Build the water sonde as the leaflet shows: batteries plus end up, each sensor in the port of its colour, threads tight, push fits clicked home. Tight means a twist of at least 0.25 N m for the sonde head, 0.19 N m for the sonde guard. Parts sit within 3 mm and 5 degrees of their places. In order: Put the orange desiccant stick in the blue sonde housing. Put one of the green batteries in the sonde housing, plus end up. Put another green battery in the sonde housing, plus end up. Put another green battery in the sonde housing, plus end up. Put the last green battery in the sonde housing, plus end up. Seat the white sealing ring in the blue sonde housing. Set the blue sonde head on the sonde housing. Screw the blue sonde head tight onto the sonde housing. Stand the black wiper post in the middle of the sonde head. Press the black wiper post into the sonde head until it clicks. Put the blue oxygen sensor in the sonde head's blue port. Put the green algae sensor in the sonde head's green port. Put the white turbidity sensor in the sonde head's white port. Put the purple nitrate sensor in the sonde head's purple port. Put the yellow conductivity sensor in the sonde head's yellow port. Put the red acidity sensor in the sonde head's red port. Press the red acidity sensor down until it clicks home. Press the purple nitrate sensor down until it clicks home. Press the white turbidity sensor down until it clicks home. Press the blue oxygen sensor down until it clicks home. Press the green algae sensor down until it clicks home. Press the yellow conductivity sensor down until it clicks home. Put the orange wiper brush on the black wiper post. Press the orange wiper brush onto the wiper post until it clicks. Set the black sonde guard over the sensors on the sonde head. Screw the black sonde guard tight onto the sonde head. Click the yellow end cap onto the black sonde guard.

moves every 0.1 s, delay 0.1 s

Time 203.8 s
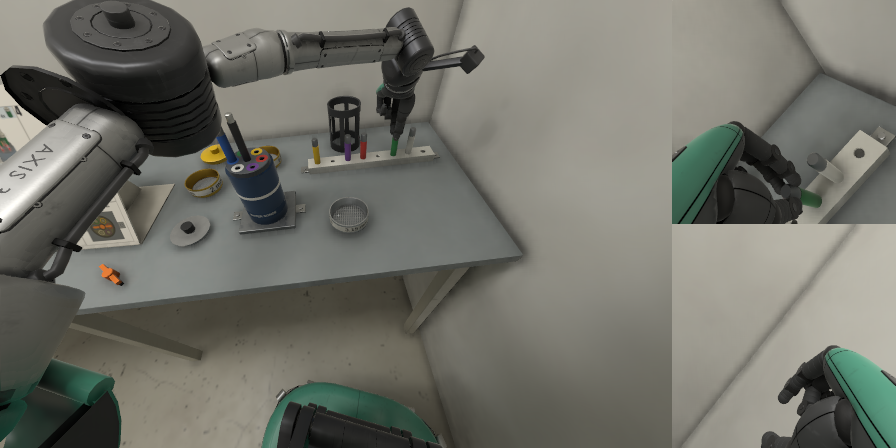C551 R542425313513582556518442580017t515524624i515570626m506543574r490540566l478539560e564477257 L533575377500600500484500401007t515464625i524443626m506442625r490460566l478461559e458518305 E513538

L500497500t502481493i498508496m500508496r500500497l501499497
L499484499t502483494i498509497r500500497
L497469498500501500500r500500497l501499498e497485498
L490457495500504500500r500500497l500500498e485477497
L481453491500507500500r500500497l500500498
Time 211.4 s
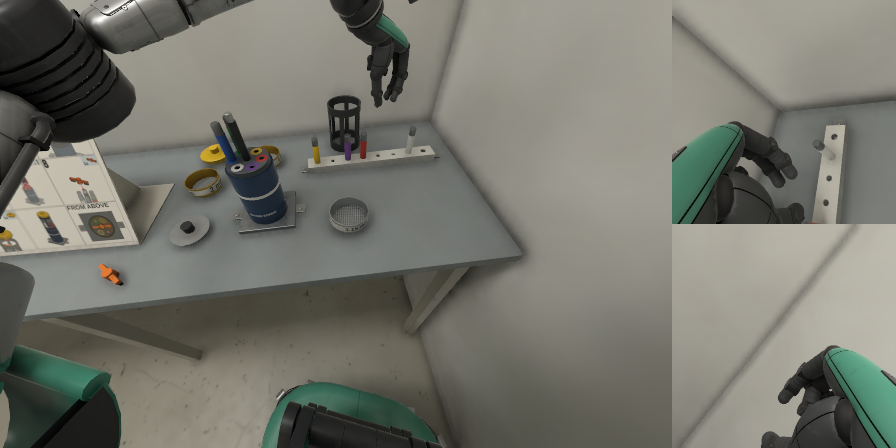C551 R542424313513582556518442580017t515524624i515570626m506543574r490540566l478539560e564477257 L525552371499600499429499430022t515471625i524435626m506435625r490460566l478461560e439514305 E513538

L539526517502493500500
L530526513501494500500
L520522509501496500500
L509514505
hold
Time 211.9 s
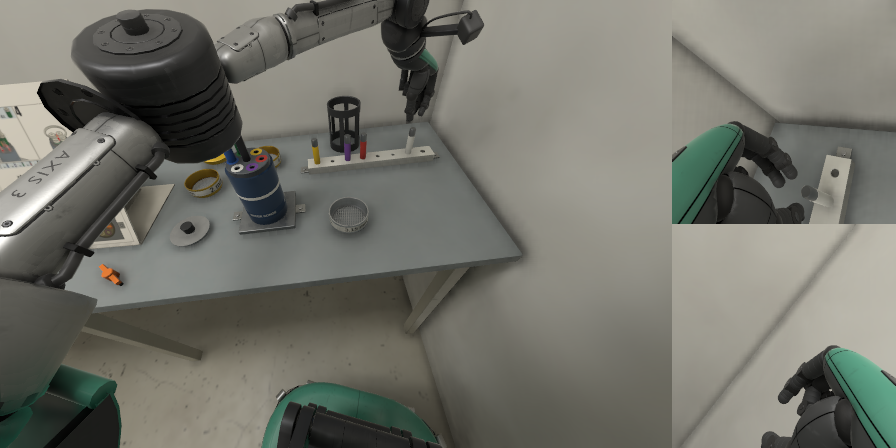C551 R542425313513582556519442580017t515524624i515570626m506543574r490540566l478539560e564477257 L542565378500600499437499423022t515471625i524435626m506435625r490460566l478461560e463520304 E513538

hold
hold
L500508499
L500516498
L500520498
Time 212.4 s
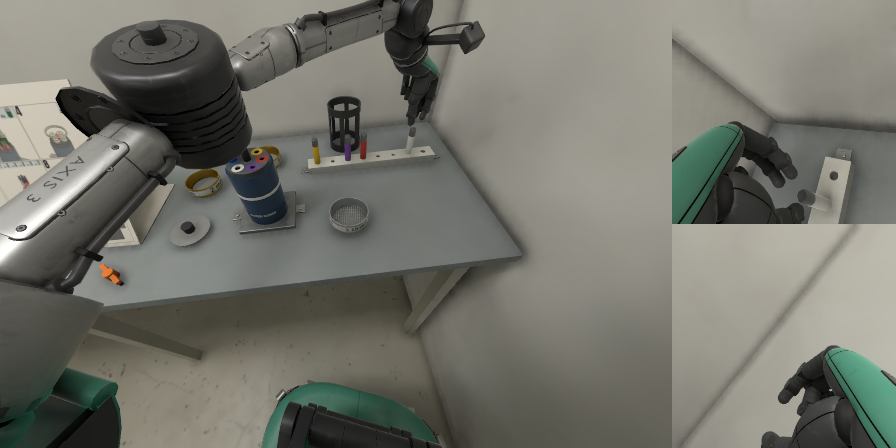C551 R542425313513582556518442580017t515524624i515570626m506543574r490540566l478539560e564477257 L543567378500600500437500423022t515471625i524435626m506435625r490460566l478461560e464522304 E513538

L499517499t500497500i500505500m500503500
L499510500500499499500t500494500i500507500m500505500
Li500507500m500505500
Lt500495500i500507499m500505500
Lt500495500i500507499m500505500
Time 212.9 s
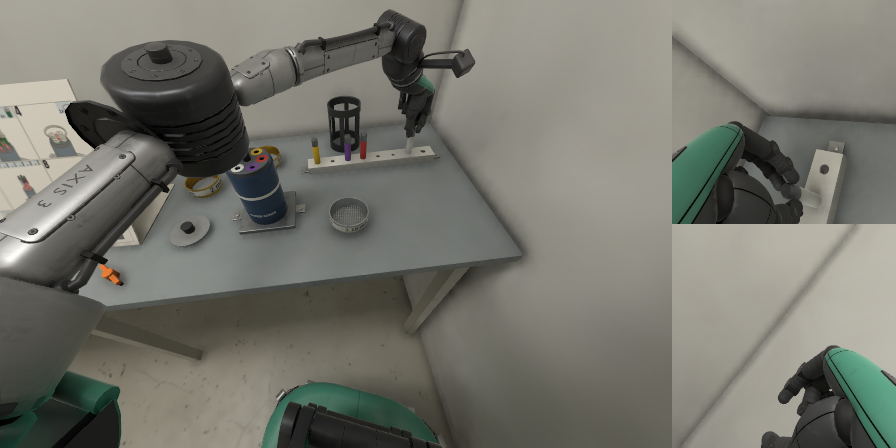C551 R542425313513582556518442580017t515524624i515570626m506543574r490540566l478539560e564477257 L543574378501600500437500422012t515467625i524441626m506439625r490460566l478461560e462525304 E513538

Lt500500499i500502500m500506500
Lt501494498i499502499m500502499
Lt501487496i498505498m499504497r500500498l501499498
Lt501485495r500500497l501499497
L500498499500501500500t501487496i499506498m500505497r500500497
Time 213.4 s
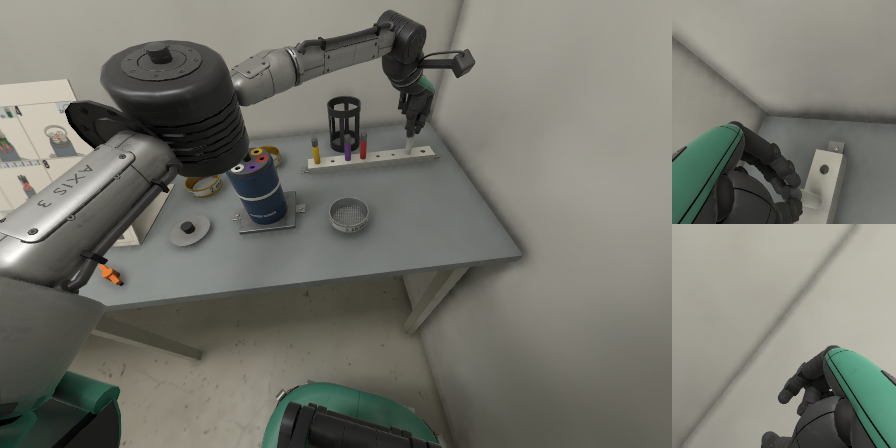C551 R542425313513582556518442580017t515524624i515570626m506543574r490540566l478539560e564477257 L543574378501600500437500422008t515466624i524444626m506442626r490460565l478461559e462525304 E513538

L498487496500502500500t501487496i499507497m500506497r500500497l501500497
L495476490500503500500m500507497r500500497e485483501
L487470478501507500500l500500498
L478471466500511500500t501487496r500499497l500500498
L471474460500514500500t501486495i498507498l500499498
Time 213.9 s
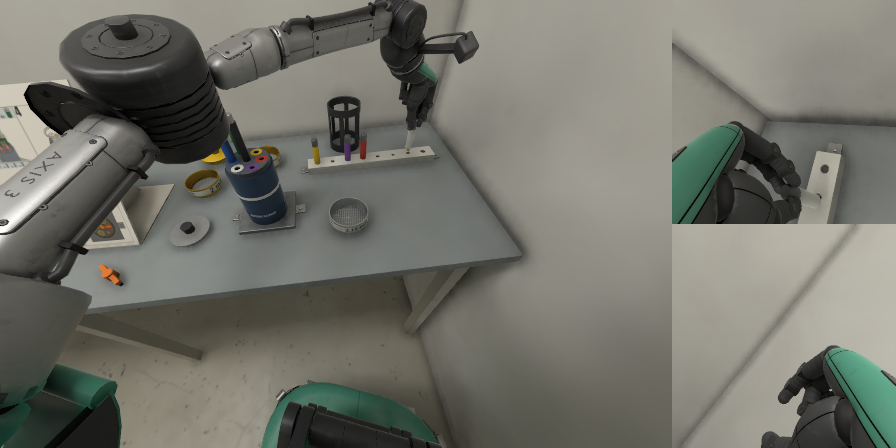C551 R542425313513582556518442580017t515524624i515570626m506543574r490540566l478539560e564477257 L541567374500600501433501425006t515464624i524444625m506442625r490460561l479460555e455519305 E513538

L468476460499515500500t502484494i498508497m500508496r500499497l500499498
L466477461499516500500t502483494i498509497l500499498e448491493
L464478463499516500500m499509496r500499498e451492490
L461477465499516501500l500499499
L459478467499516501500r500499499l500499499
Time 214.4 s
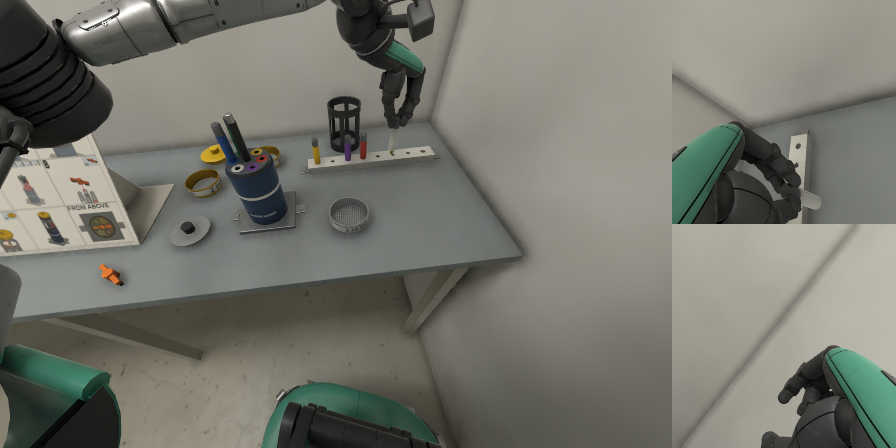C551 R542425313513582556518442580017t515524624i515570626m506543574r490540566l478539560e564477257 L525555354501600501417501445006t515464624i524444625m506442625r490459557l478459552e428513303 E513538

L457478469499517500500
L456479471499517500500
L454480474499517500500
L453480477499518500500
L451481480499518501500e470504480
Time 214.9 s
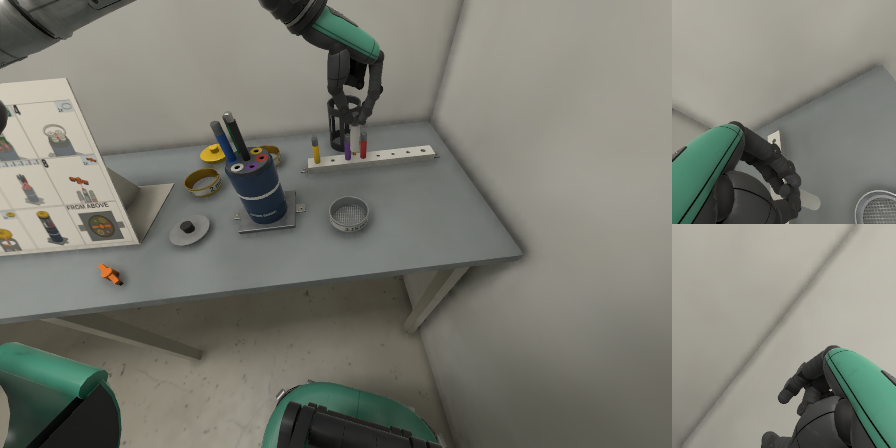C551 R542424313513582556518442580017t515524624i515570626m506543574r490540566l478539560e564477257 L503544339501600501405501470005t515464624i524445625m505442625r490458556l478458551e407515295 E513538

L450481482499517501500e472503479
L449482484499517500500e475503479
L447484487499517500500
L446484491499517500500
L445487494499516501500
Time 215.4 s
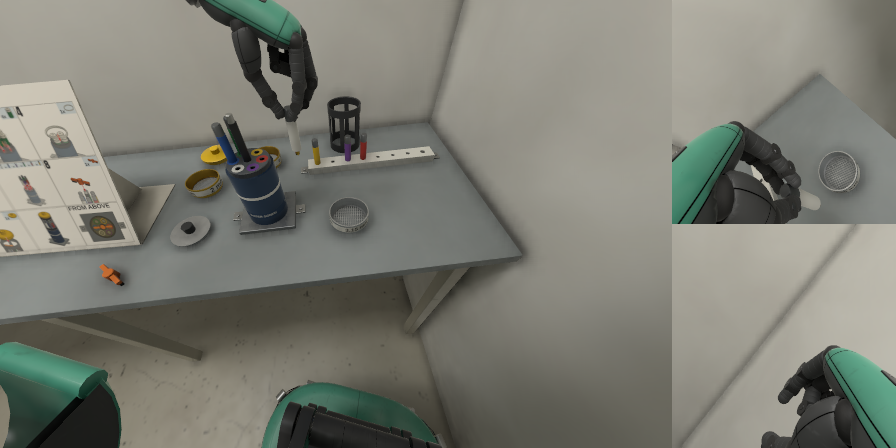C551 R542425313513582556518442580017t515524624i515570626m506543574r490540566l478539560e564477258 L478536331501600501400501499005t515463624i524445625m505442625r490458556l478458551e392518285 E513538

L447492498499515501500
L452499501500514501500t501484494r499499499
L469512501500509500500
L487521501
L498517500
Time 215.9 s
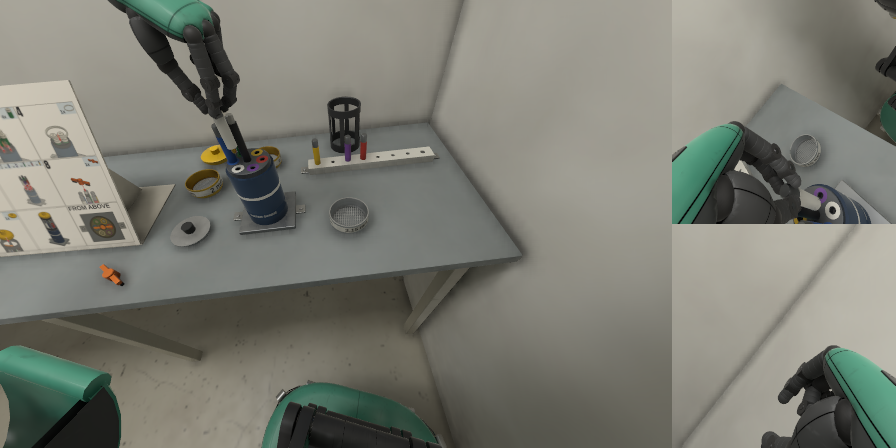C551 R542425313513582556518442580017t515524624i515570626m506543574r490540566l478539560e564477258 L454534330501600501403501523005t515463624i524445625m505442625r490457556l478458551e386522278 E513538

L501507500
hold
hold
hold
L499501500499500500500
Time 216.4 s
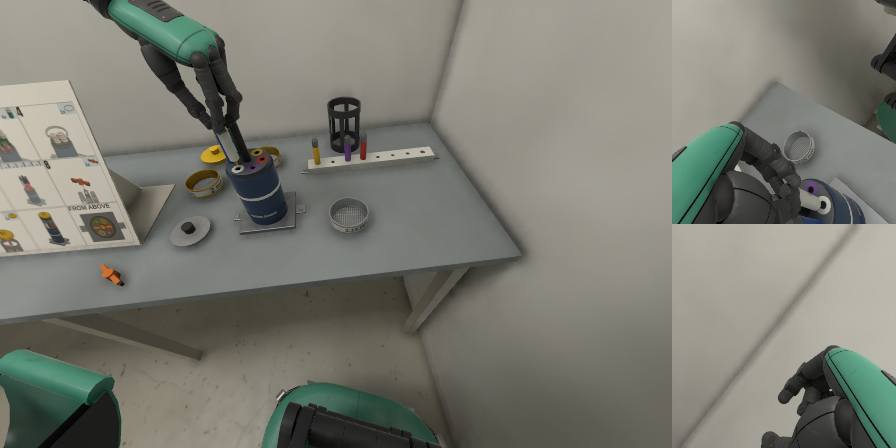C551 R542425313513582556518442580017t515524624i515570626m506543574r490540566l478539560e564477258 L454539330501600501403500523005t515463624i524445625m505442625r489457556l478458551e385523277 E513538

L498503499
L498505498499500499500
L500504499499500499500
L501503500
L501502501
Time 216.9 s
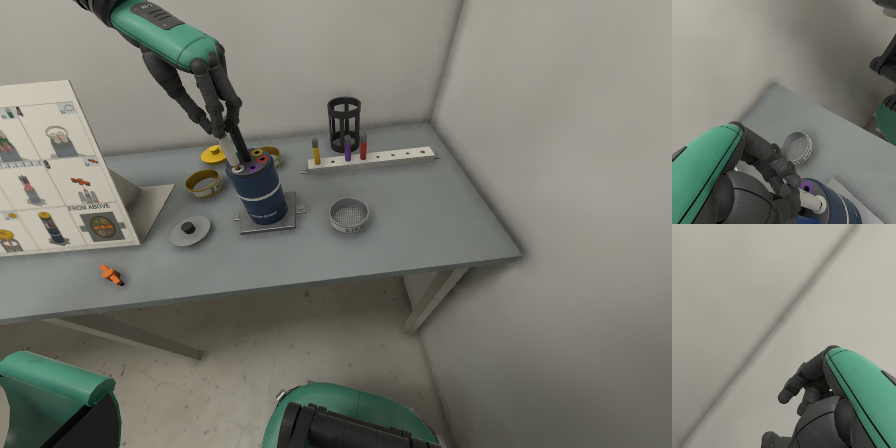C551 R542425313513582556518442580017t515524624i515570626m506543574r490540566l478539560e564477258 L453541329501600499403502523005t515463624i524445625m505442625r489457556l478458551e385524277 E513538

L501502501
L501502500t500485495
L500503500
L500504499
L500505499
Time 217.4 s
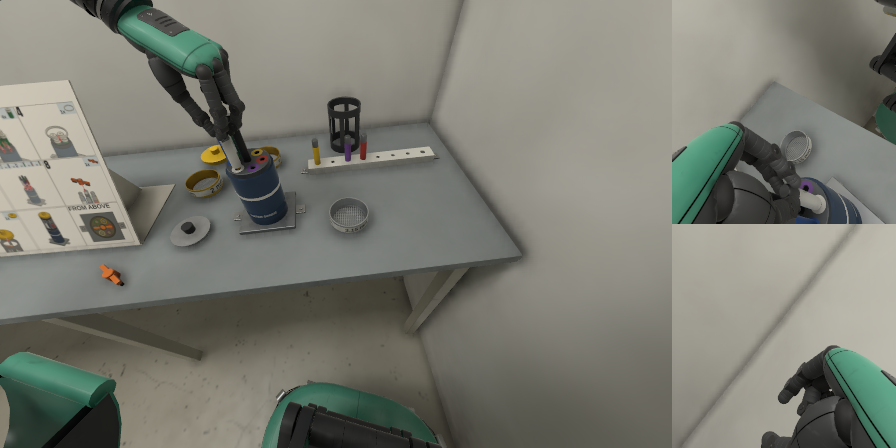C551 R542425313513582556518442580017t515524624i515570626m506543574r490540566l478539560e564477258 L454542330501600499403502523005t514464624i524445625m505442625r489457556l478458551e385524277 E513538

L500505499
L500504500
L500499500
hold
hold
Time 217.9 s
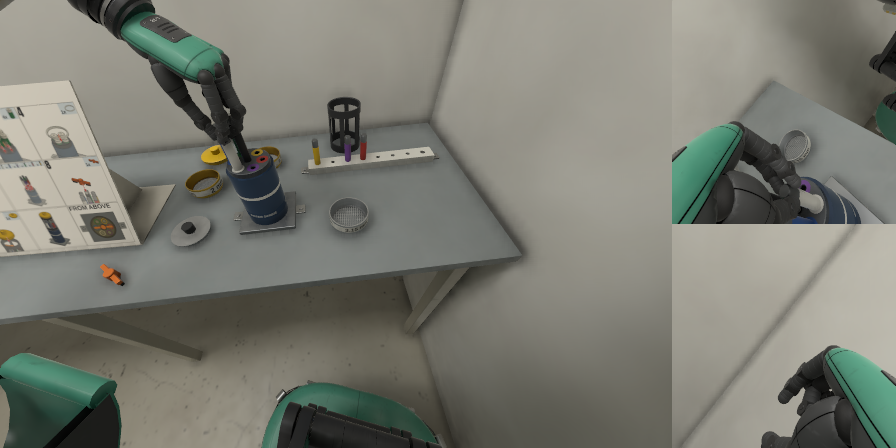C551 R542425313513582556518442580017t515524624i515570626m506543574r490540566l478539560e564477258 L453543330501600499403502523005t514464624i524446625m505442625r489457556l478458551e384525277 E513538

hold
hold
hold
L500500500t501490497i498505498m500506498
L500500500500499500500t500498499i500501499m500501499
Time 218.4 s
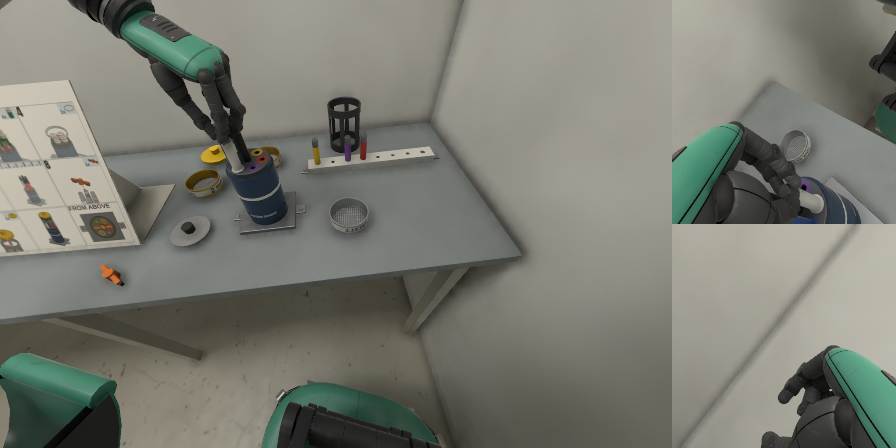C551 R542425313513582556518442580017t515524624i515570626m506543574r490540566l478539560e564477258 L454543330501600499403502523005t514464624i524446625m505442625r489457556l478458551e384525277 E513538

Lt500501500i500499500m500499500
L500500500500500500500t500501500i500499500m500499500
L500499500500501500500t500502500i500498500m500498500
Lt500502500i500498500m500498500
L500496500t500503500i500497500m500497500
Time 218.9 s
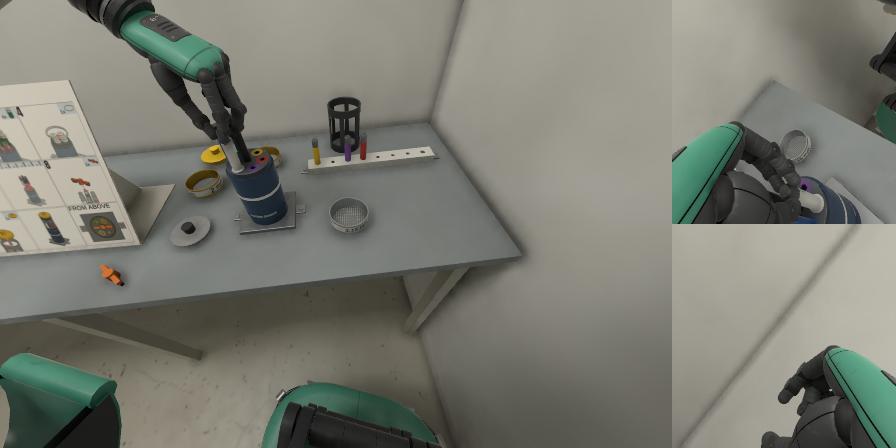C551 R542425313513582556518442580017t515524624i515570626m506543574r490540566l478539560e564477258 L454543330501600499403502523010t514466624i524443625m505439625r489457556l478458551e385525277 E513538

L500491500t500502500i500496500r500501501l500500501
L501479500501499501500t501501500i500496500m501500500r500502504l500502504
L504470502501497502500l500501503
L514471511501487501500r500501506l501502505
L525480522501477501500t500503500i500497500m500498500l501500503
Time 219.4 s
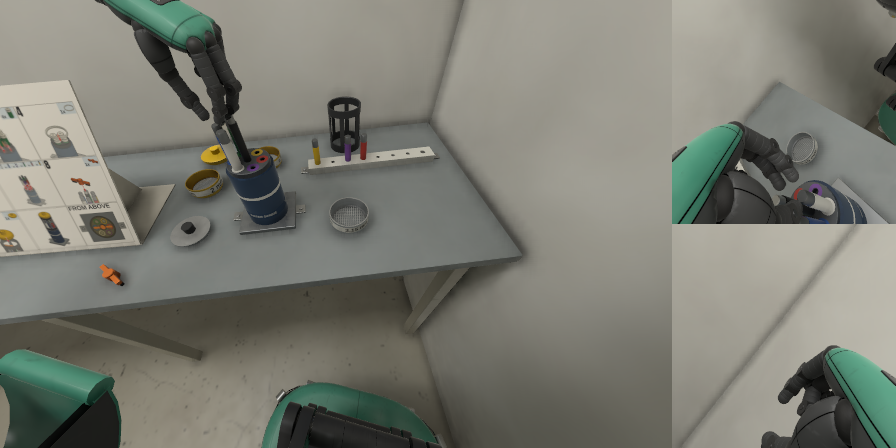C551 R542425313513582556518442580017t515524624i515570626m506543574r490540566l478539560e564477258 L455534330500600500402500520016t515468624i524438625m506438625r490459559l478460554e386523279 E513538

L532493529500470500500m500497500r500500504l500499503
L535504531500467500500i500497500l500500502e511492511
L535513532501466500500r500500502e511493510
L535517532501466500500e512494511
L535521532501466500500r500500502l501500501
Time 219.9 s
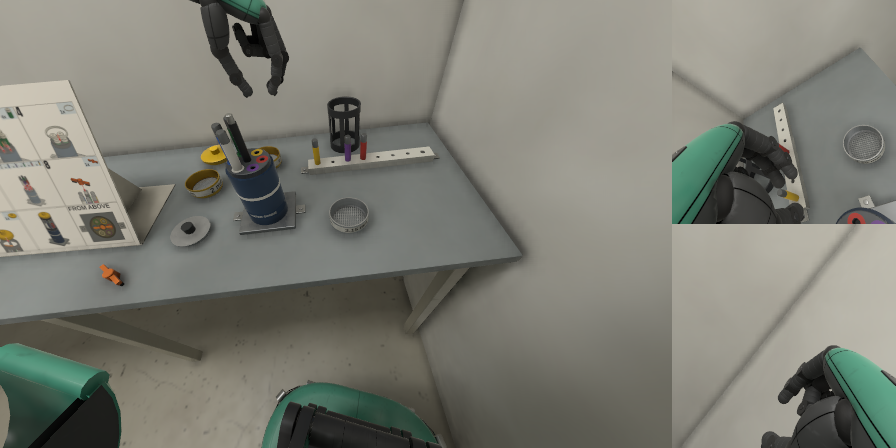C551 R542425313513582556518442580017t515524624i515570626m506543574r490540566l478539560e564477258 L471534345499600499405499467021t514471624i524435625m506435625r490459565l478460558e393518285 E513538

L535524532501466500500l501500501
L536526532502467500500
L536528531502467500500l500501501
L535531531501467500500
L534533531501467500500e539496521
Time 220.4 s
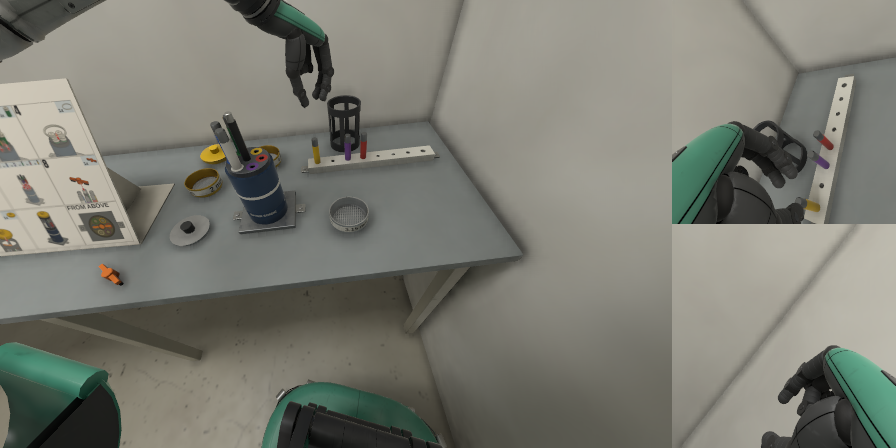C551 R542424313513582556518442580017t515524624i515570626m506543574r490540566l478539560e564477257 L489546361500600499439499421022t514471624i524434625m506435625r490459566l478461560e404516293 E513538

L532536529501469500500e542498520
L529536526502472500500l501500500e543501518
L521535519501479500500
L513528512501486500500
L505518506501493500500
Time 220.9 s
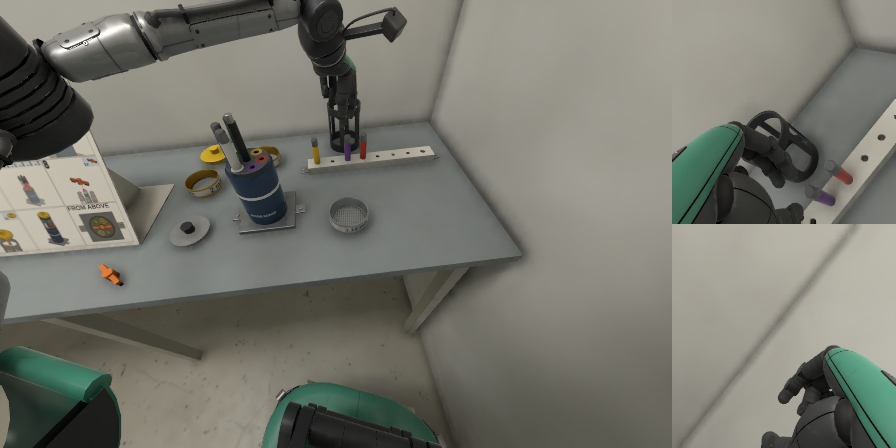C551 R542425313513582556519442580017t515524624i515570626m506543574r490540566l478539560e564477257 L503563373500600499480499402022t514471624i524434625m506435625r490459566l479461560e424516303 E513538

hold
L500501500
hold
L500501499
L500509499
L500517500
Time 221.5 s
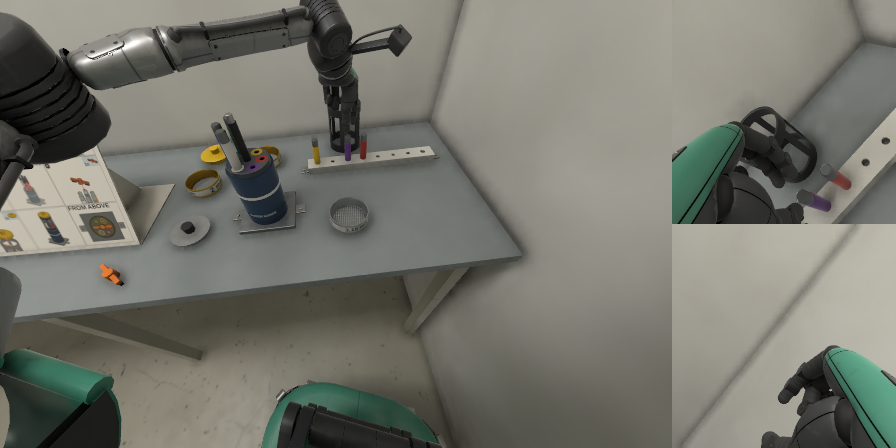C551 R542425313513582556518442580017t515524624i515570626m506543574r490540566l478539560e564477257 L504566374500600500484500401022t514471624i524434625m506435625r490459566l479461560e426518304 E513538

L500520500
L500518500t501498500i499503500m500503500
L500511500500499500500t501496500i499505500m500505500
Lt500496500i500505500m500505500
Lt500496500i500505500m500506500
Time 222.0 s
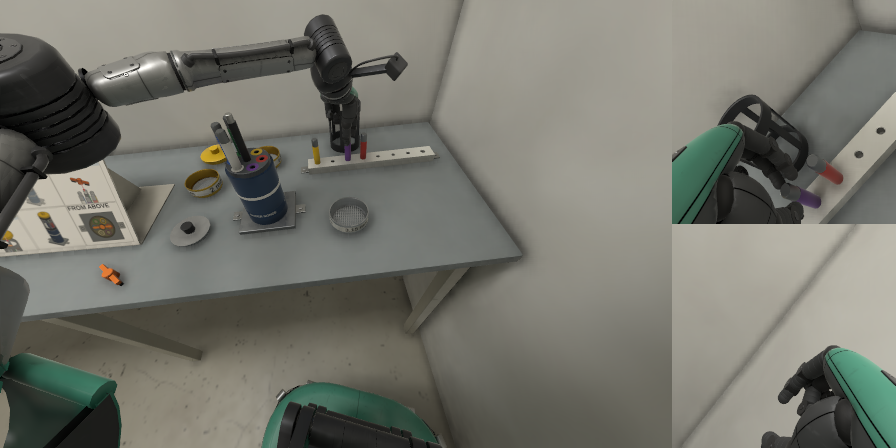C551 R542425313513582556518442580017t515524624i515570626m506543574r490540566l478539560e564477257 L504574374500600500484500401017t515470624i523437625m506438626r490459566l479461560e426521304 E513538

L500499499500501500500t500496500i500505500m500506500
Lt500496500i500505500m500506500
Lt500501500i500505500m500500499
L500500500i500506500
Lt500494498i500502499m500505498
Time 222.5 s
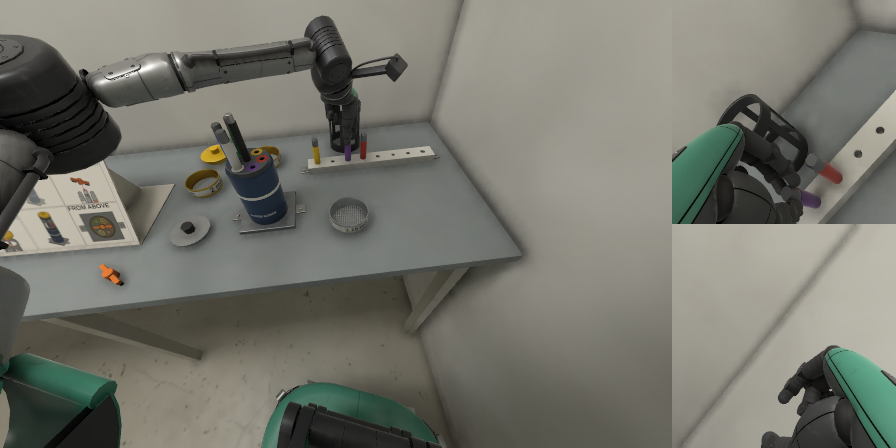C551 R542425313513582556518442580017t515524624i515570626m506543574r490540566l478539560e564477257 L504574374500600500484500401010t515468625i524445626m506442626r490459566l479461560e426522304 E513538

Lt501486497i499503498m500508498r500500497l500500498
Lt502484496i499503498m499508498l501500497
L499492499i498504498m499508497r500500497
L498480498500501500500t501487496i498505498r500500497l501499497e498489498
L493467493500503500500r500500497
